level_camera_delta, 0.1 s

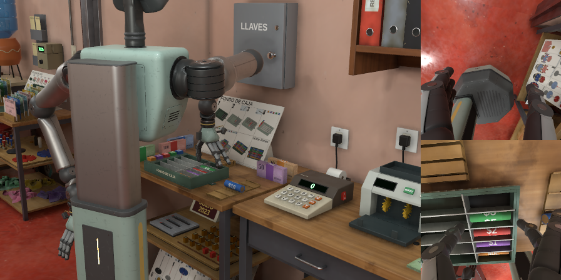R -11 642 2019, 1 100 -1, 66 -1 -75, 96, tips 0 -58 145, 23 102 130, 0 56 147, -23 103 129. L -520 945 1834, 0 100 0, 68 0 74, 126, tips 0 76 145, 23 -74 147, 0 -74 147, -23 -74 147. Base. Camera 1518, 0 26 96, 100 0 0

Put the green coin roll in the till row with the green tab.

R502491498500500500501t500499500i500500500m500500500r500500500 L500500500500500500500 B500500500
